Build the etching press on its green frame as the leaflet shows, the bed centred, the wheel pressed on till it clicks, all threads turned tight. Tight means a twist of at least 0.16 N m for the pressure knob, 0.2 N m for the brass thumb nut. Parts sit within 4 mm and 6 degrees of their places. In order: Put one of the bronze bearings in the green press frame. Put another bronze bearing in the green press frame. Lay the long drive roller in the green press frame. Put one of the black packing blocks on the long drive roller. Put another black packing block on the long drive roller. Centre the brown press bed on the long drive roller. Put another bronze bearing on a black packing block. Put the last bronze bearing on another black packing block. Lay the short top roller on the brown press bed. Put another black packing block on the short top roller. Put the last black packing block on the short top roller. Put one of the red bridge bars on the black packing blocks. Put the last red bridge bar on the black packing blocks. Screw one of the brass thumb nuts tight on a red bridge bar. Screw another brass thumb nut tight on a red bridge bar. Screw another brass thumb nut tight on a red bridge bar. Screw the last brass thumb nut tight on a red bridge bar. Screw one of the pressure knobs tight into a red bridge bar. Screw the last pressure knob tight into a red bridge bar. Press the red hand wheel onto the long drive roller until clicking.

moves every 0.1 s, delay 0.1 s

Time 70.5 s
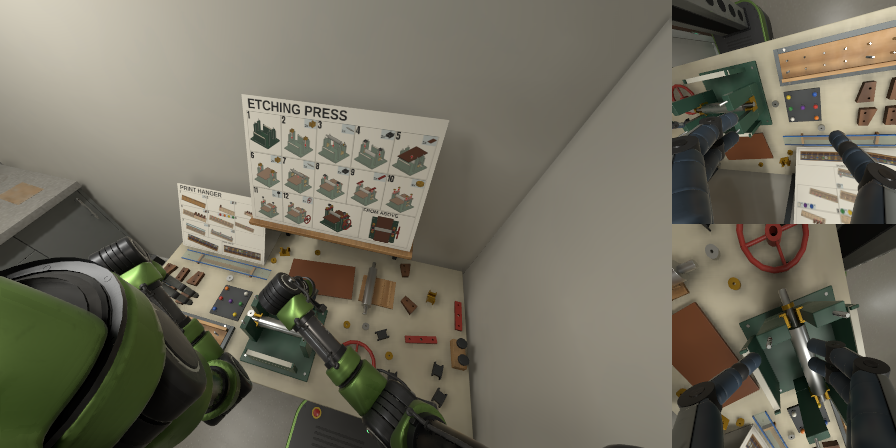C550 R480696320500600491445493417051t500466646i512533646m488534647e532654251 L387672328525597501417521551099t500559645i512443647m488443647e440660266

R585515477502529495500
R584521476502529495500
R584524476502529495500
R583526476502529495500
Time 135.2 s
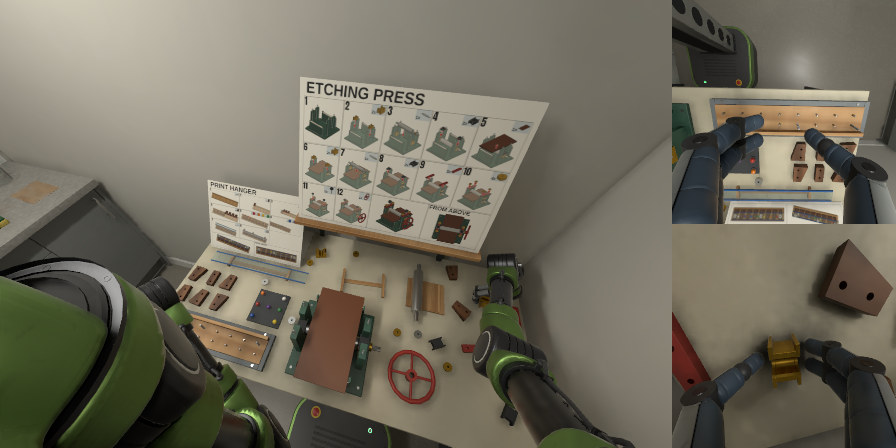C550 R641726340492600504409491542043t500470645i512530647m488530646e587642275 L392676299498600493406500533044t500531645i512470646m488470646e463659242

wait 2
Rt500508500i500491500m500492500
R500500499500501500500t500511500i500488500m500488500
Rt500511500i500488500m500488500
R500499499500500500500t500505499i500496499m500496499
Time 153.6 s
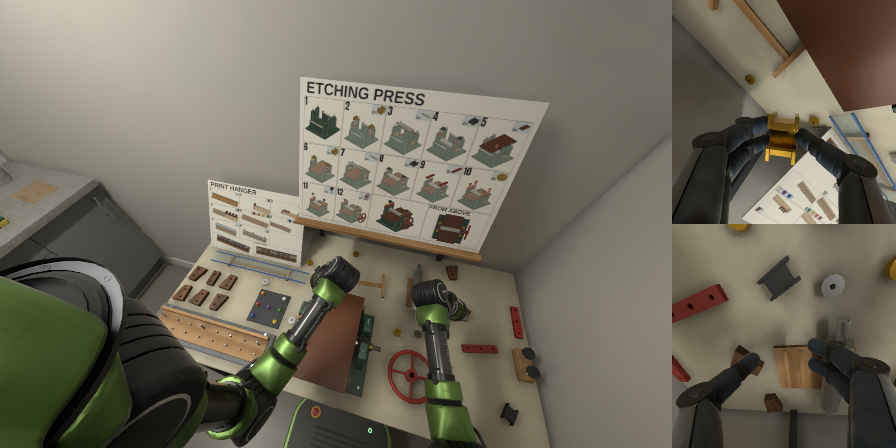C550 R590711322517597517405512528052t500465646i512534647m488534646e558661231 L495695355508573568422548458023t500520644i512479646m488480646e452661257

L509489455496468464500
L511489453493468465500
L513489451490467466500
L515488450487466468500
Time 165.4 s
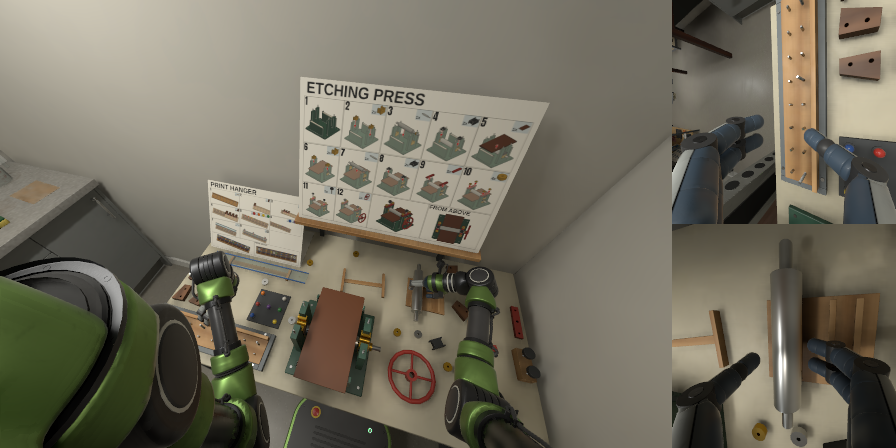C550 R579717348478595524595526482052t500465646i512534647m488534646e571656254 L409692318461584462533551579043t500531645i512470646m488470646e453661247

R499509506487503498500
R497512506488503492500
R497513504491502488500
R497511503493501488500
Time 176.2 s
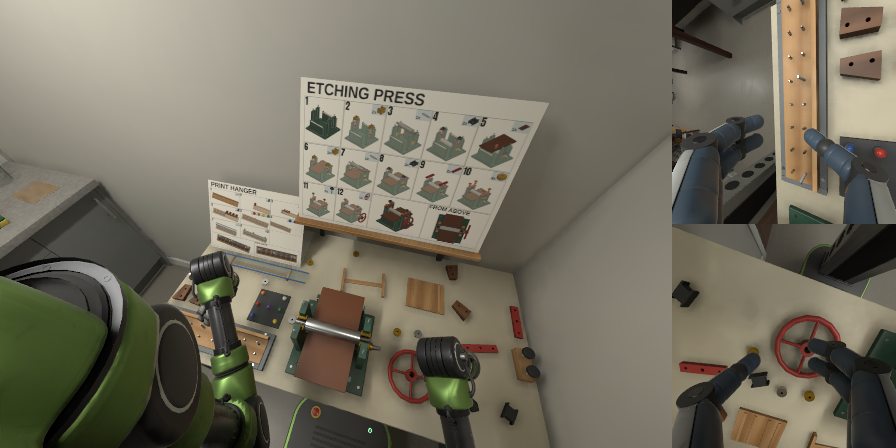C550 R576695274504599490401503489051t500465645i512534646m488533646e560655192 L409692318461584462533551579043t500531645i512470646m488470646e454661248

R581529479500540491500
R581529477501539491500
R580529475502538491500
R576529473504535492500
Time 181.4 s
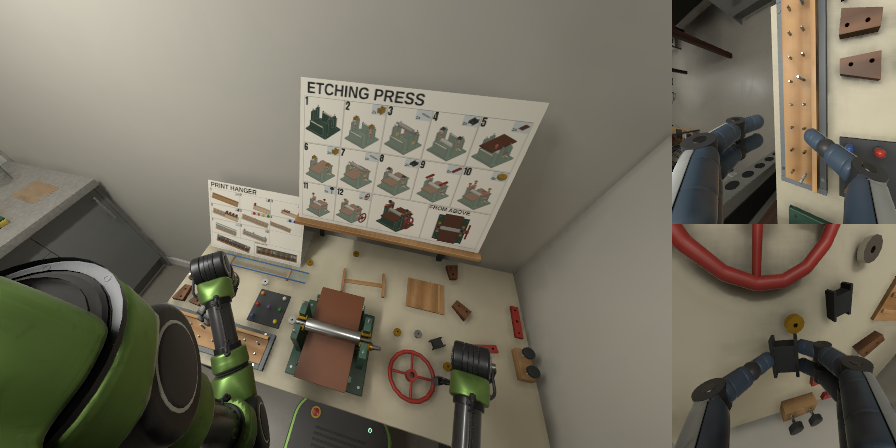C550 R592716281528590533504464593022t500481644i512521647m488521647e547656199 L409692318461584462533551579043t500531645i512470646m488470646e454661248

R443477514519537521500
R442473513515538524500
R442469514510538526500
R441466514506538528500
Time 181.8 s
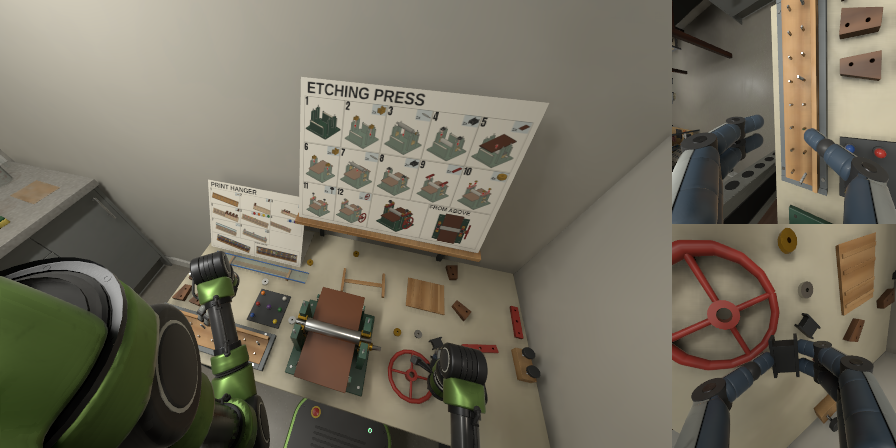C550 R573709286525588541550452573022t500481644i512521647m488521647e550654192 L409692318461584462533551579043t500531645i512470646m488470646e454661248

R442463515501538529500
R443460516497537529500t500529486i500471487
R444459516492537528500
R444458517489537527500
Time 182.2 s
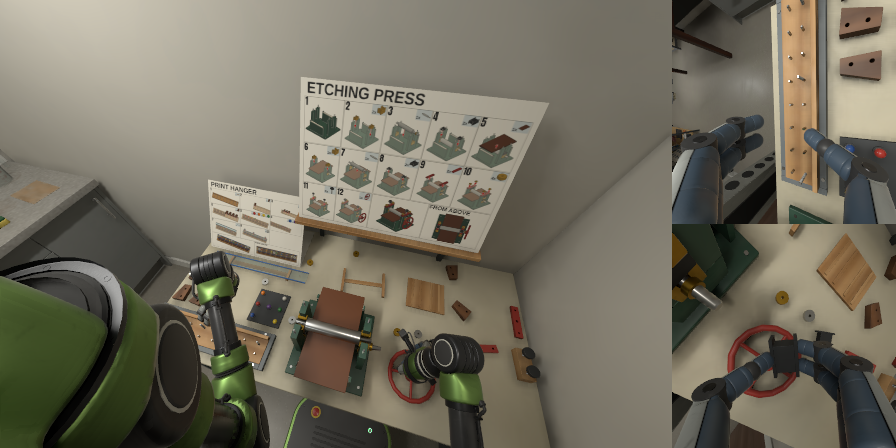C550 R555697290514593533586472542022t500481644i512520647m488521647e554655194 L409692318461584462533551579043t500531645i512470646m488470646e454661248

R444458517486537526500
R444460517484537524500
R447465516484535522500
R452474514485531518500
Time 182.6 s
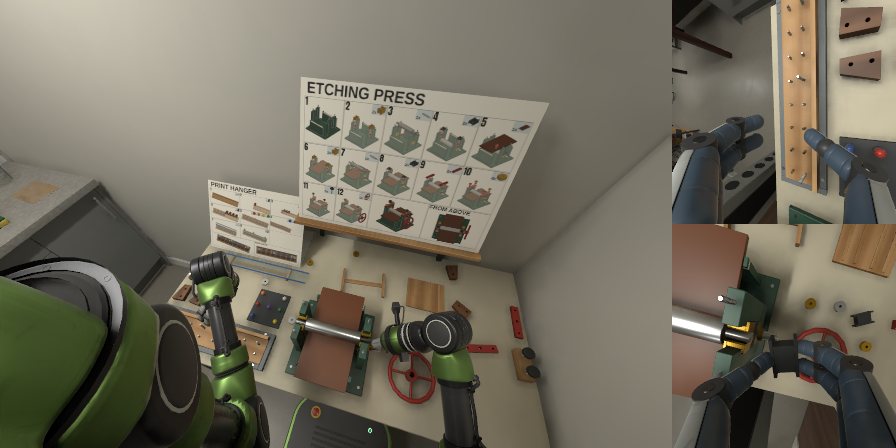C550 R536684296498599516600502504022t500481644i512520647m488521647e558659205 L409692318461584462533551579043t500531645i512470646m488470646e454661247

R462485511488524514500
R474496507492516509500
R485502503496510505500
R493503501
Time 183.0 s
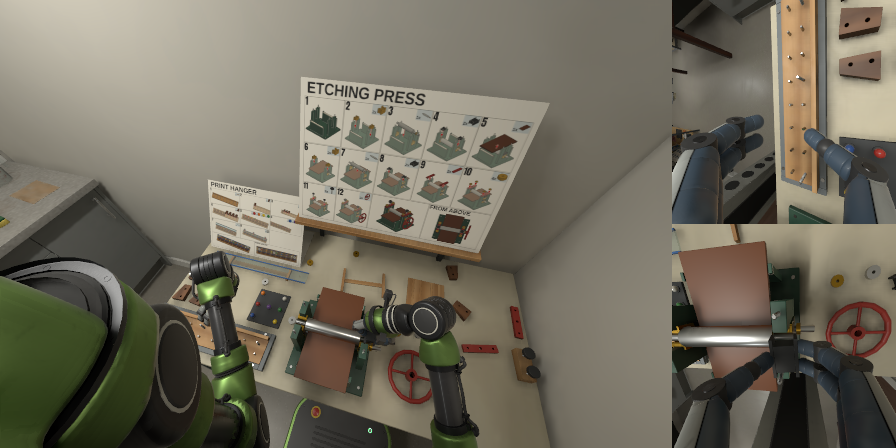C550 R524680299486599504596514477022t500481644i512520647m488521647e559660213 L409692318461584462533551579043t500531645i512470646m488470646e454661247

hold
hold
R500500499
hold
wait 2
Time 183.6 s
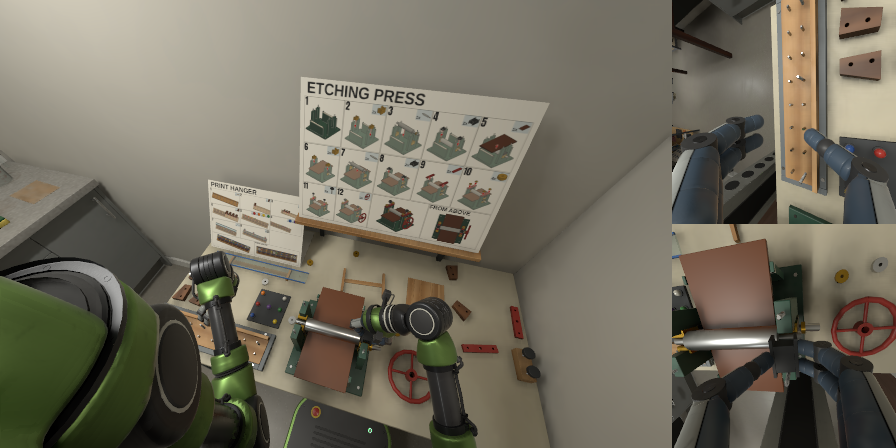C550 R523681299485599504595515474022t500481644i512520647m488521647e559660213 L409692318461584462533551579043t500531645i512470646m488470646e454661247

R499505500500500497500
R498510501500500495500
R498514502499500495500t500528486m500470486
R499513501
R500510500
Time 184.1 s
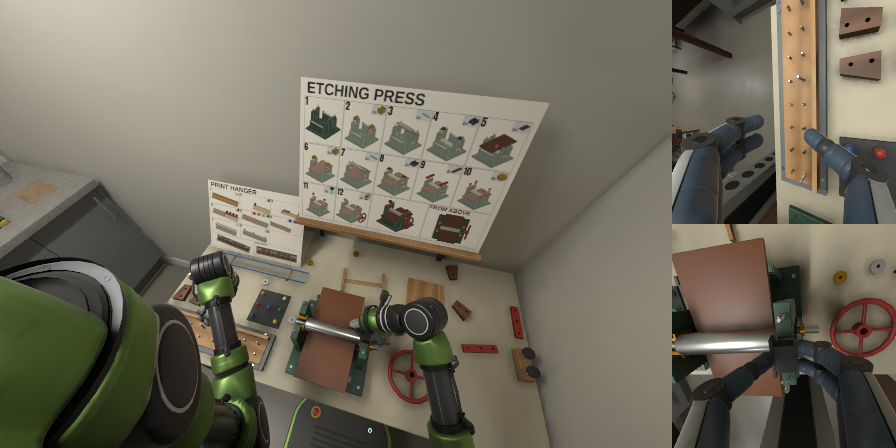C550 R523683300489599504596512474022t500481644i512520647m488521647e560660213 L409692318461584462533551579043t500531645i512470646m488470646e454661247

hold
hold
hold
hold
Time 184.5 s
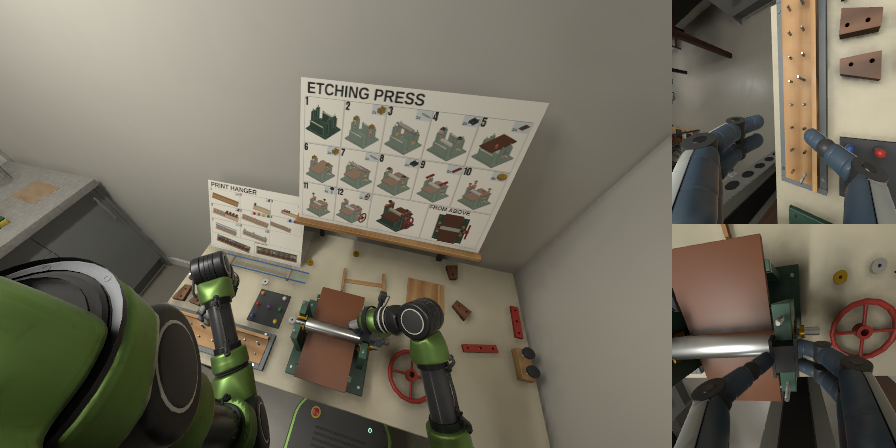C550 R523686300490599503596510474022t500481644i512520647m488520647e560660214 L409692318461584462533551579043t500531645i512470646m488470646e454661248

hold
R500506499
R500512499
R500512499
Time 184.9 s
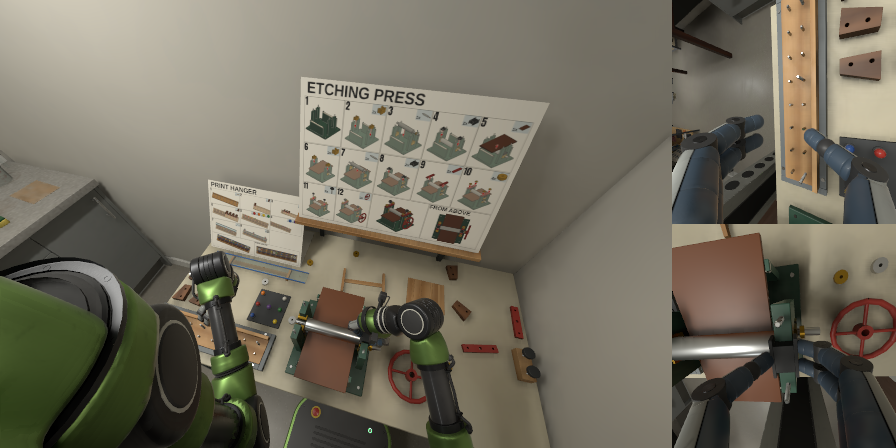C550 R523686300490599503596510474022t500481644i512520647m488520647e560660213 L409692318461584462533551579043t500531645i512470646m488470646e454661248

hold
hold
hold
hold
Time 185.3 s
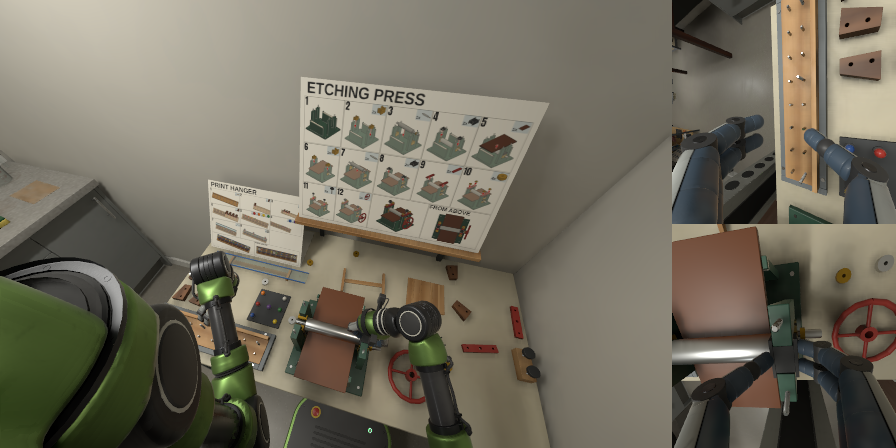C550 R522689300490599503596510474022t500481644i512520647m488520647e560660212 L409692318461584462533551579043t500531645i512470646m488470646e454661248

R500500499500501500500t500515494i500484494m500484494
R500498499t500499500i500499500m500499500
R501490499t500499500i500501500m500501500
R504481499500501500500t500498500i500503500m500503500
R512477499500504499500t500498500i500504500m500503500
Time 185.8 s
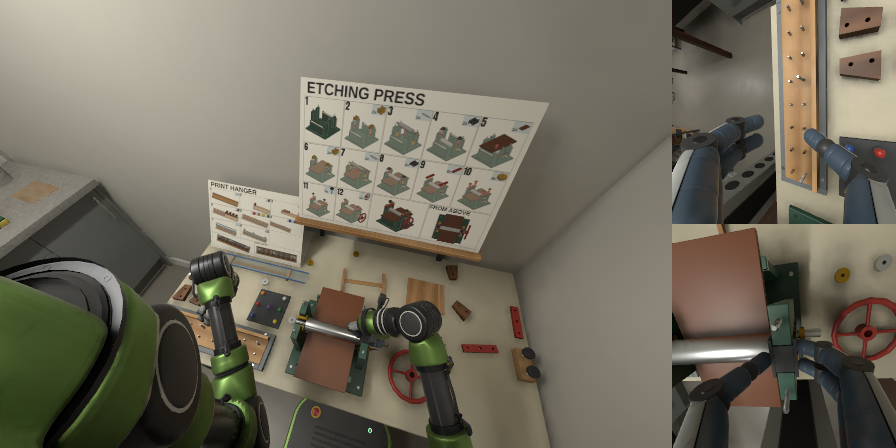C550 R523688300490599503596510473027t500478644i512522647m488522647e560660212 L409692318461584462533551579043t500531645i512470646m488470646e454661247

R523480499499508499500t500492500i500508499m500508499
R541491500499516499500t500492501i500507500
R556503500498523499500m500505500
R567517502497529499500
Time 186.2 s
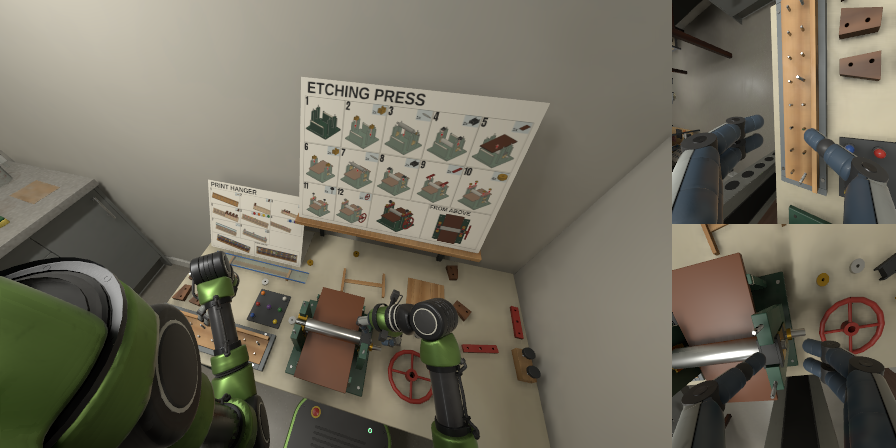C550 R531683300491600504592510462041t500471645i512529647m488529646e559660212 L409692318461584462533551579043t500531645i512470646m488470646e454661247

R572528503497532498500
R573537505496534497500
R572542506497535496500
R571545507497535496500
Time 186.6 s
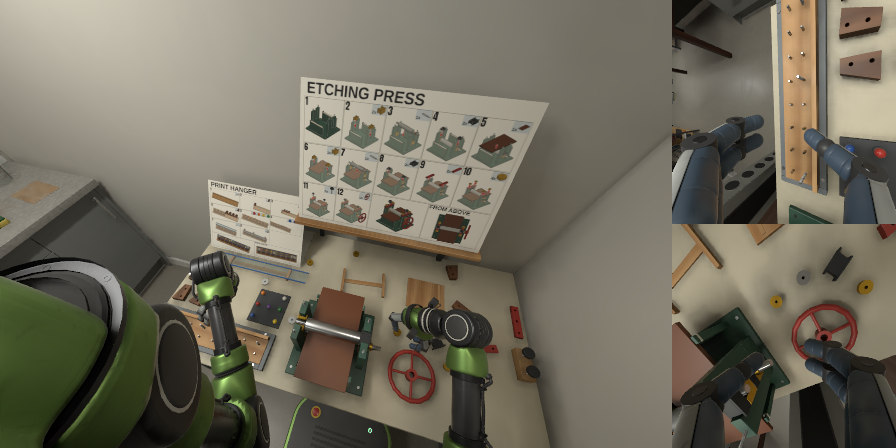C550 R554691302493600502573506432044t500469645i512530647m488531647e554659207 L409692318461584462533551579043t500531645i512470646m488470646e454661248

R570546507498534496500
R567546507498533496500
R561544506498530496500
R547539504499523496500
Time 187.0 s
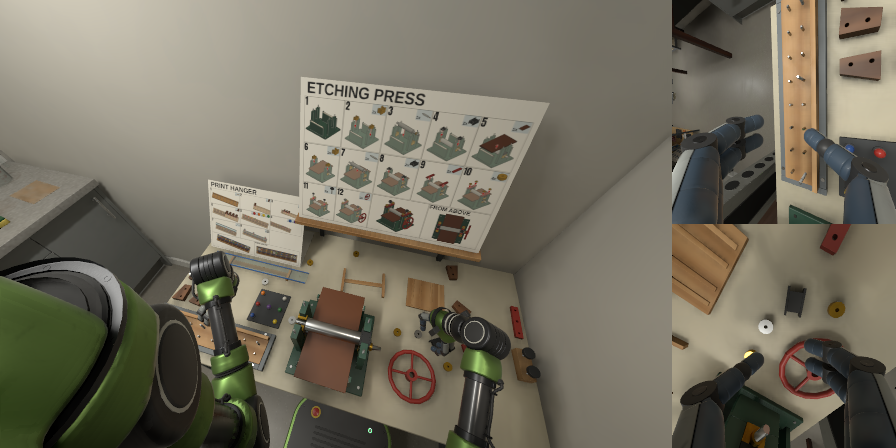C550 R576706304496600501543502410044t500469645i512530647m488531647e550659209 L409692318461584462533551579043t500531645i512470646m488470646e454661247

R532531502499516496500
R517520501
hold
R502503499501501499500
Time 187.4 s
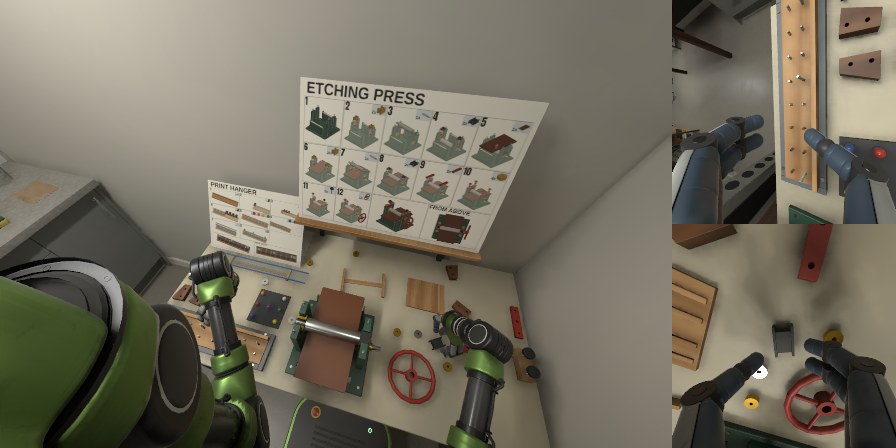C550 R587716305500600499526500404044t500469645i512530647m488531647e550660213 L409692318461584462533551579043t500531645i512470646m488470646e454661247

hold
hold
hold
hold
R500510499500501500500
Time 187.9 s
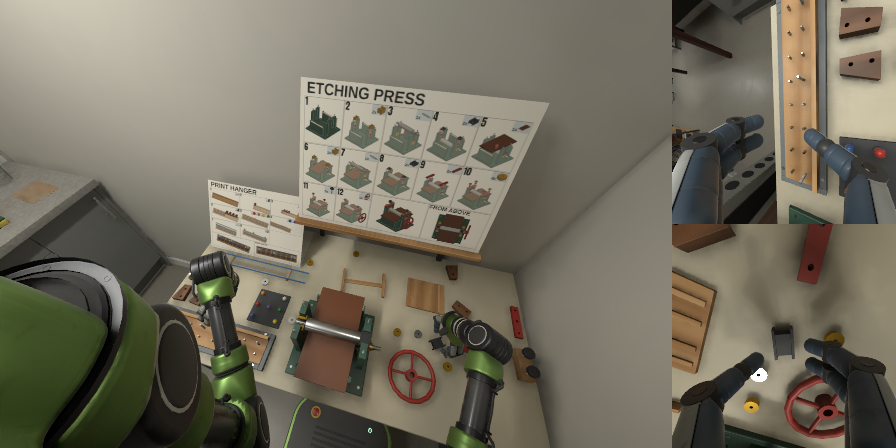C550 R587716305500600500526500403044t500469645i512530647m488531647e550660213 L409692318461584462533551579043t500531645i512470646m488470646e454661247

R500520499
R500525499500502500500
R500523499
R500515499
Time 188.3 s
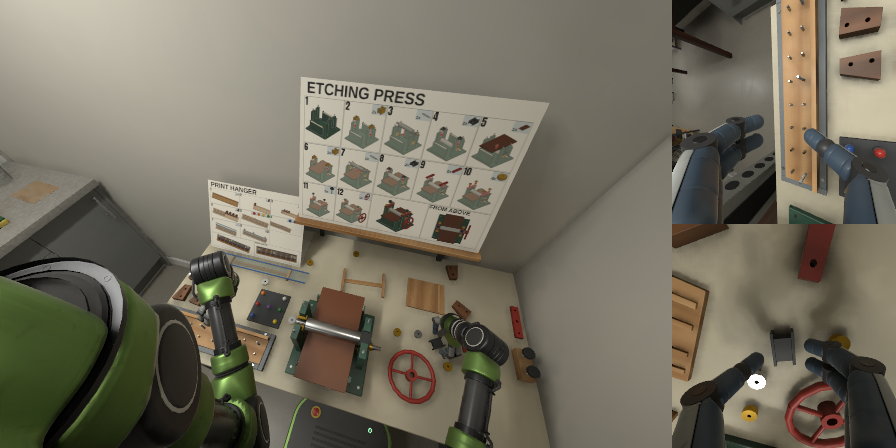C550 R587721305500600500525500403044t500469645i512530647m488531647e550660213 L409692318461584462533551579043t500531645i512470646m488470646e454661247

R500508499
hold
hold
hold
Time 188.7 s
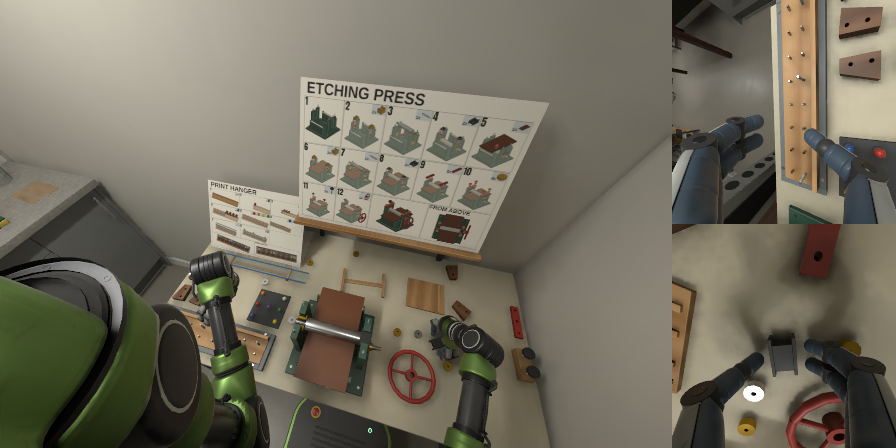C550 R587725305500600500524500403044t500469645i512530647m488531647e550660213 L409692318461584462533551579043t500531645i512470646m488470646e454661247

Rt500504500i500495500m500495500
R500500499500501500500t500512500i500488500m500488500
R500500499500500500500i500488500m500488500
Rt500503499i500496499m500496499
Rt500514495i500489496m500489496
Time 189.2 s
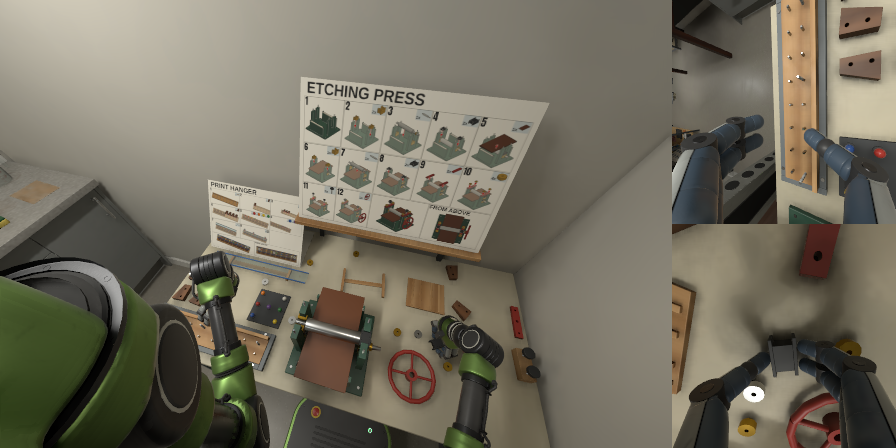C550 R587725305500600500523500403027t500478646i512522647m488522647e550660213 L409692318461584462533551579043t500531645i512470646m488470646e454661247

Rt500526488i500480492m500480492
Rt500532483i500474489m500474489
R499497499t500530484
R498489500500499500500i500473489m500473489
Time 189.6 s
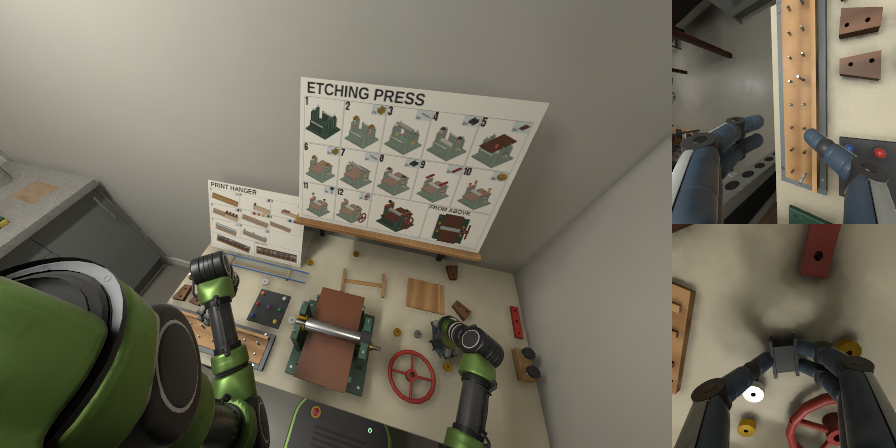C550 R587725305500600500524500403023t500481644i512520646m488521646e550660213 L409692318461584462533551579043t500531645i512470646m488470646e454661247

R494479501500498500500
R482470506500494500500
R468463512500490500500
R453460518500486500500
